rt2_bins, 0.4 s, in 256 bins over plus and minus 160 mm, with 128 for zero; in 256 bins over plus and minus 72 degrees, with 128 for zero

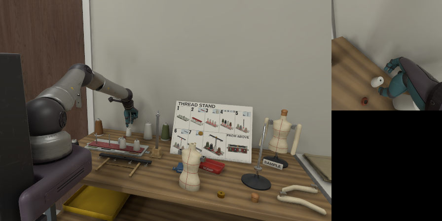R 814 71 81, 0 0 -100, 99 13 0, 53, tips 15 13 124, 24 81 125, 6 81 125, -10 40 66, -21 39 59. Base. Camera -409 -461 507, 94 23 -24, 24 -97 5

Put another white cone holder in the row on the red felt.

0 128 128 113 128 128 129 140 128 132 128 128 124 128 128 124 128 128 128 128 128 128 128 128 128 128
